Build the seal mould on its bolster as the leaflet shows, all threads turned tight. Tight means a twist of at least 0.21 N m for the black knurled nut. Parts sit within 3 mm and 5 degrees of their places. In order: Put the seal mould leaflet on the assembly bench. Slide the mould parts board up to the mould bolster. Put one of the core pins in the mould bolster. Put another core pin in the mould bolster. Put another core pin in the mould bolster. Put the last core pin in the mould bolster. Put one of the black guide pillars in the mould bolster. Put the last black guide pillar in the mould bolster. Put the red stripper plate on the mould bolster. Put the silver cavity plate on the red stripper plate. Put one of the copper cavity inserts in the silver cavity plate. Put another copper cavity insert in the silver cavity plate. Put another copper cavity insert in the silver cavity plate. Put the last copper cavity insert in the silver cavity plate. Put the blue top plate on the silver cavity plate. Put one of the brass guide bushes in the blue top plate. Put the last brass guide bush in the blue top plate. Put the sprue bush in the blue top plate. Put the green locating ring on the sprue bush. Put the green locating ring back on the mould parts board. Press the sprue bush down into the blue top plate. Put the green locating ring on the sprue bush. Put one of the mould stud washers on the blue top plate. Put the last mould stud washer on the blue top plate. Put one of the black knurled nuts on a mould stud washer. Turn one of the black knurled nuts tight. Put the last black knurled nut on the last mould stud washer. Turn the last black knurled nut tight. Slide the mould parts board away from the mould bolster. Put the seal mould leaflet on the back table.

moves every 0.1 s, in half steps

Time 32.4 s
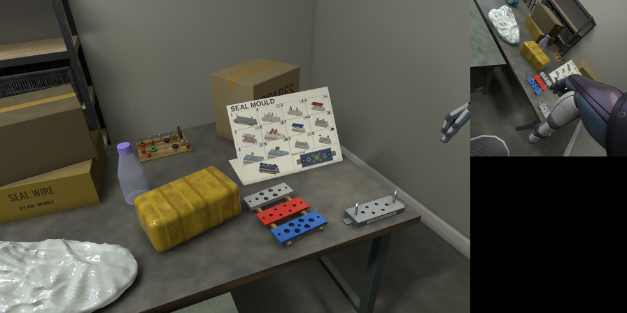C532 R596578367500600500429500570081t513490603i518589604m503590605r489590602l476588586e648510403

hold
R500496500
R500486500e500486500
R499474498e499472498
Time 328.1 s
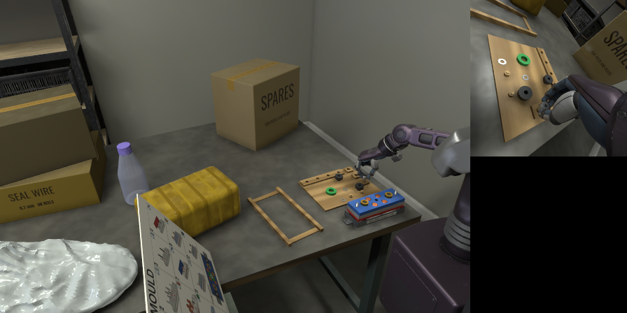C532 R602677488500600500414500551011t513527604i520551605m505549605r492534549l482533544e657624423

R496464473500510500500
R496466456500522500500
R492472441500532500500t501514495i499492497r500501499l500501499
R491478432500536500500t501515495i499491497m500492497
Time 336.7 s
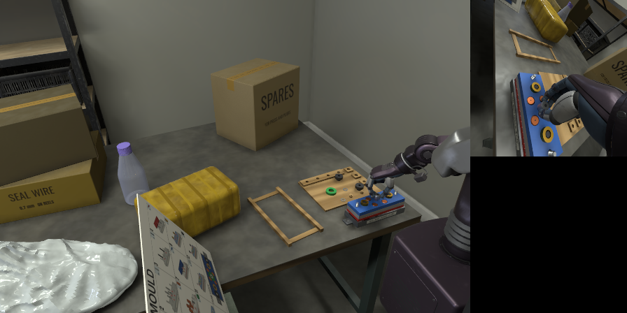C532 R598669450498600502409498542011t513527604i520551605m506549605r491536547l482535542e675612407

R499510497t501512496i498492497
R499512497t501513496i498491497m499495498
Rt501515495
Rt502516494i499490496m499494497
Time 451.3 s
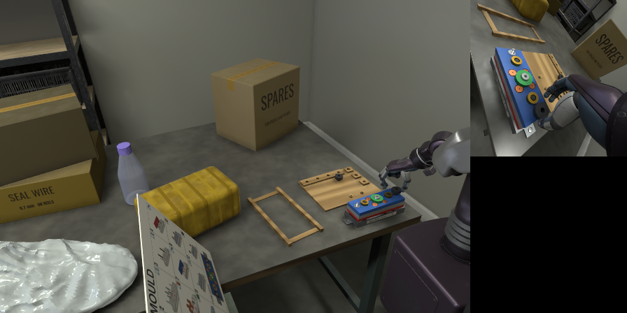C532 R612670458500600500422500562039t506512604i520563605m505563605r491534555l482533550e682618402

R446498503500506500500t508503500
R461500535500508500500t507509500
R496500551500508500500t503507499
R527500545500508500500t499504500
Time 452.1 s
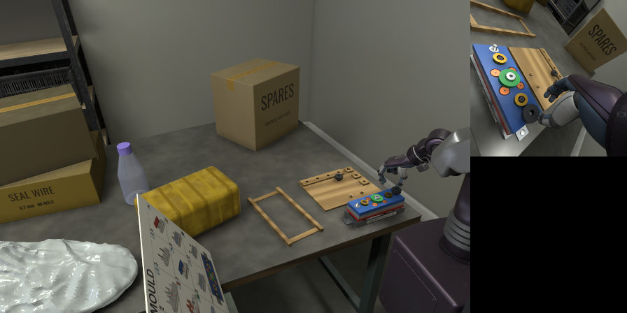C532 R614669463500600500428500570032t511519604i520563605m505563605r491534555l482533550e681617403

R495498458500490500500t501495501
R497498476500476500500t505497501
R501500490500466500500
R504502493500466500500t501502500
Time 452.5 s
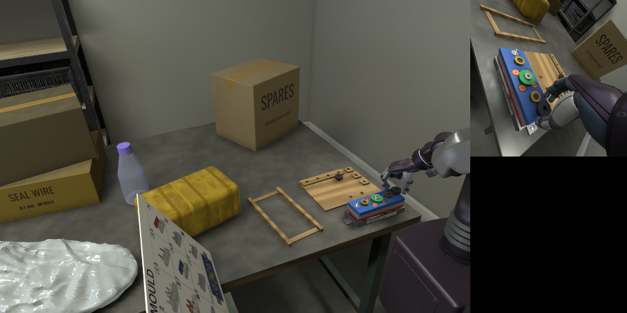C532 R614669457500600500419500559038t512513605i520563605m505563605r491534555l482533550e683619401

R504500495500478500500
R499498497500490500500e501492498
Re497490501
hold
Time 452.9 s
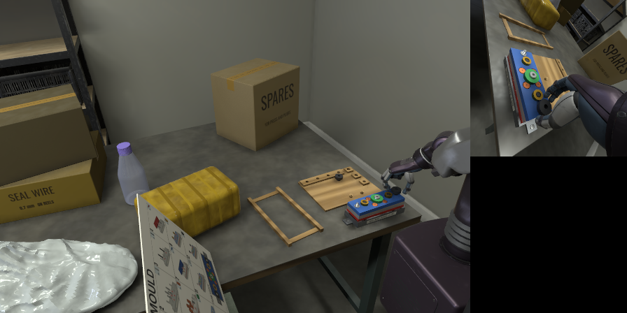C532 R614670456500600500413500550036t513515605i520563605m505563605r491534555l482533550e683618401

hold
R498500499500522500500
R496500501500540500500t500505500i500496500m500496500
R494498500502532501500
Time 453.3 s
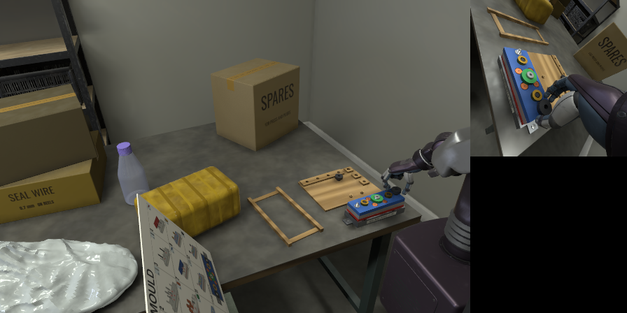C532 R614670457500600500421500562034t513516605i520562605m505562605r491534555l482533550e683618400

Rt500505500i500496500m500496500
R498498499500502500500t500500499i500496500m500496500
Rt500500499i500496500m500496500
Ri500496500m500496500
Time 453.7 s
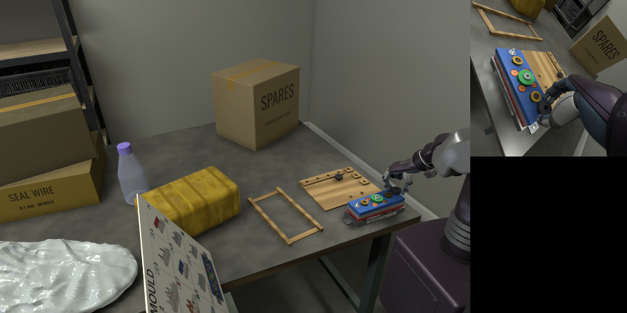C532 R614670457500600500425500566027t512517604i520557605m505557605r491534555l482533550e683617400

Ri500496500m500496500
Rt500500501i500496500m500496500
Ri500496500m500496500
Ri500496500m500501500
Rt501506499i499498499m500498499
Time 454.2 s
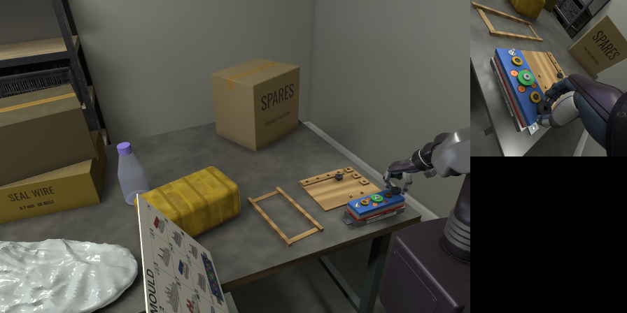C532 R614669457500600500425500566024t512516605i520552605m505553605r491534555l482533550e683617400

Rt502517496i499494498m500493497r500500498l501500499
Rt502521494i498492497m499491496l501500498
Rr500500497
R498500499500502500500t502519495i498490497m499490496l501500498
R498500499500516500500r500500498l500500498
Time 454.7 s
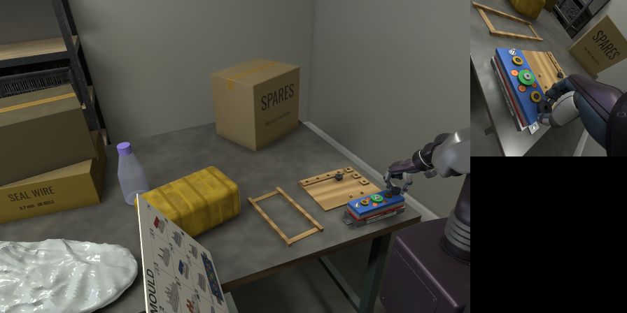C532 R614670457500600500425500566020t512519604i520552605m504552605r492534553l483533548e683617400

R498500499500528500500t502520495r500500498l500500498
R498500499500534500500
R498500499500536500500t502521494r500500498l500500498
R498500499500536500500i498490496m501490496r500500498
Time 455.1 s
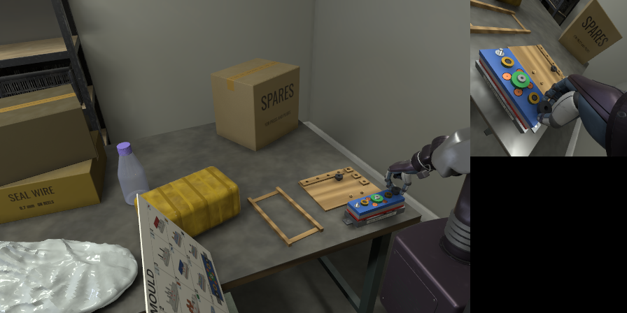C532 R614670457500600500442500581020t512519604i520551605m504552605r492534551l482533546e683617400

R496500499500536500500t502523493i498489496m501489496r500500498l500501498
R496500499500538500500t503525492m500488495r500501498
R497502497500536500500t504526491i498488495m499487494
R497502497500536500500t505527491m499486494l500501499
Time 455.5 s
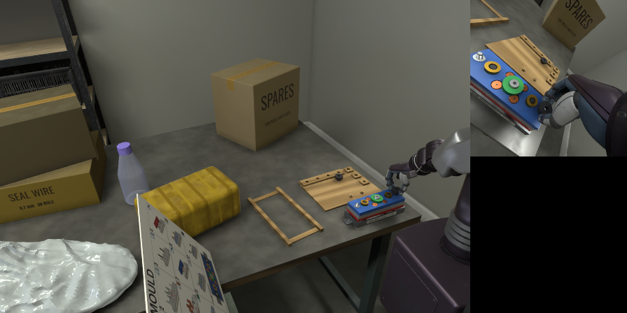C532 R614670457500600501465499594019t510520604i520551605m505553605r492534548l482534544e681616402

R496502499498536499500r500501499e484486516
R496502499498536499500t506526491m499486493
R495502496500536500500
R495502496500536500500
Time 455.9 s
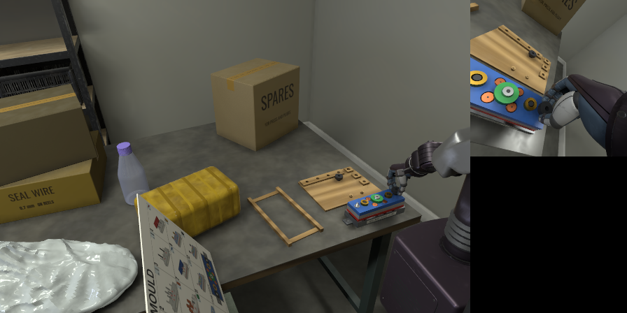C532 R614670457500600501490499599019t509520604i520550605m504553605r492535547l482535543e678614406

R494502498498534499500t508526491i498489496r500501499
R494502498498522499500
hold
hold
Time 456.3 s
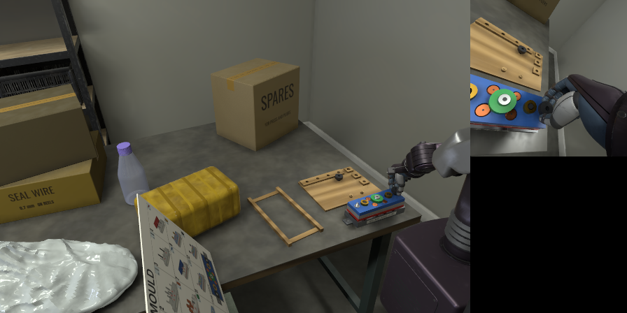C532 R614670457500600501506499600019t508520604i520551605m504553605r492536547l482535543e675613408

Rt507520494i499491497m501489495
Rt503507499i500497499m500496499
Rt500499500i500501500m500501500
Rt500497500i499503500m499503500
Rt501495500i500505500m500504500
Rt503493500i500511500m500508499r500499503l500499503
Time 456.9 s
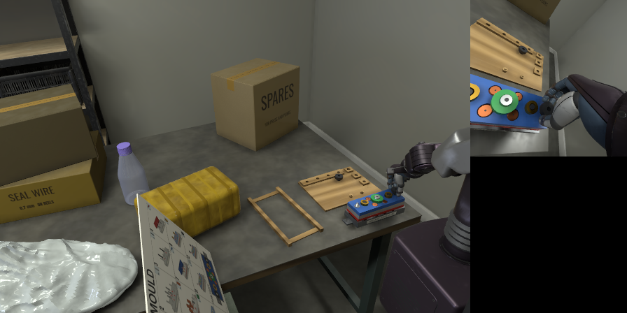C532 R613670457500600500506500600026t508517604i520553605m504557606r492536547l482535543e674613409

Rt503497500m501507499
Rt503500500m501504500r500498506l501498505
Rr500499503l500500503
Rl500500502
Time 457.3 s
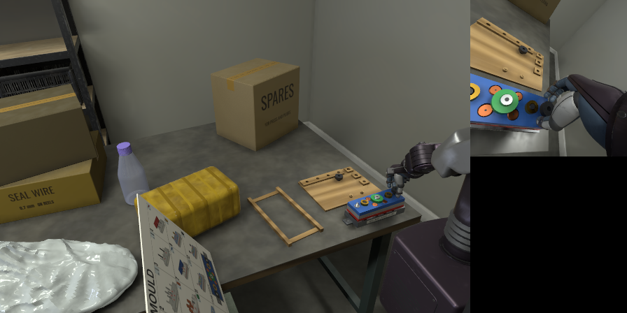C532 R613670457500600500506500600036t511515604i520563605m505563605r492534552l482533548e675613409

Rt501501500m501500500r500500502l500500501
Rl500500501
hold
Rr500500502l500500501
R501498498500486500500l501499501
R503496499500462500500
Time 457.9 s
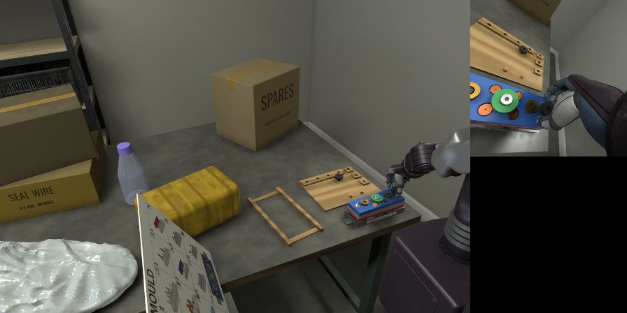C532 R613670457500600500502500600035t512515604i520563605m506563605r492534555l482533549e675614408

R503496499500444500500
R501498498500438500500
R498498499502438501500e527506471
R498498499502436501500
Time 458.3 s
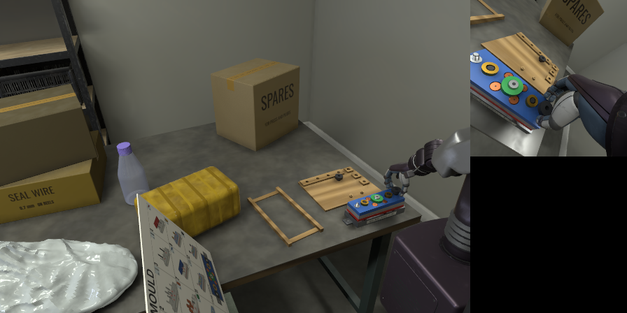C532 R614670457500600500461500592035t512515604i520563605m506563605r492534555l482533550e681616402

R501498498500438500500
R499500497500436500500
R498500499500450500500t500505500i500496500m500495500
R497500501503474499500
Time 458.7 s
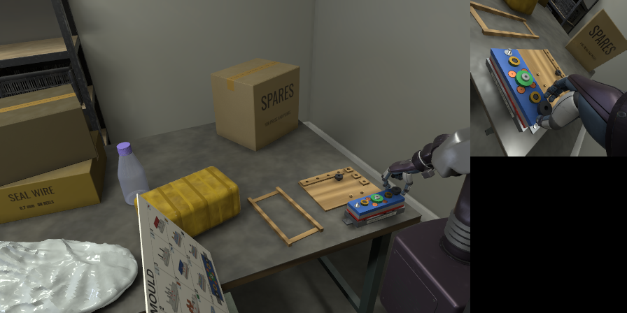C532 R614670457499600500427500569033t512516604i520562605m506562605r492534555l482533550e683617400

R498498499m500495500
R499498497500498500500t500499500i500497500m500495500
Ri500497500m500495500
R498500499i500497500m500495500
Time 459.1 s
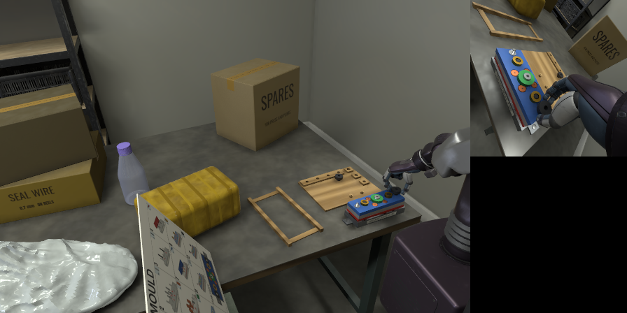C532 R614670457500600500425500566027t512517604i520557605m506555605r492534555l482533550e683618400

Ri500497500m500495500
Ri500497501m500499500
Ri500497500
Ri500496500m500501499
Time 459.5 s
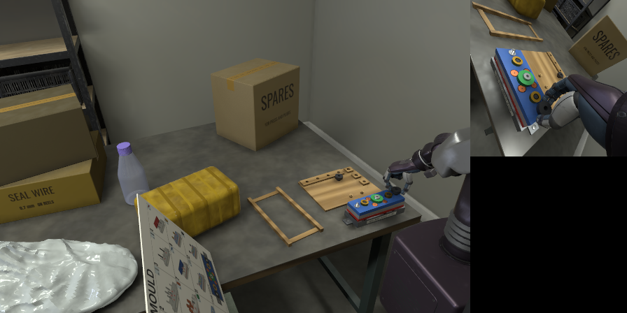C532 R614670457500600500425500566025t512516604i520554605m506554606r492534555l482533550e683618400

Ri500495500
Rt501505500i500498500m500497499
Rt501515498i499494498m499492498r500500498l500501499
Rt501516496i499494497m499492497l500500498
R498500499500508500500t501517496i498492497m499491497r500500497
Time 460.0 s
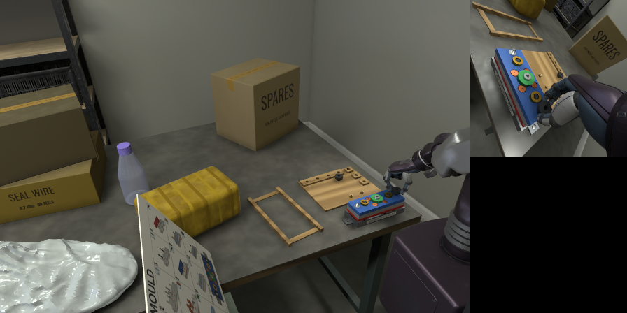C532 R614670457500600500425500566021t512519604i520552605m505553605r492534554l482533549e683618400

R498500499500522500500t502518495i498491497m500491496l501500498
R498500499500532500500r500500498l501500498
R498500499500536500500r500500498
R496500499500536500500i499492497r500500498l500500498
